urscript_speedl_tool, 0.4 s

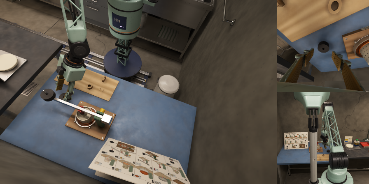R -351 768 367, -42 85 -32, 60 0 -80, 84. Camera 830, 12 88 46, 99 -13 0

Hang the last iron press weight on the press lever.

speedl(in_tool([0.027, -0.001, 0.066, 0.00, 0.00, 0.00]), a=5)
rq_move(133)
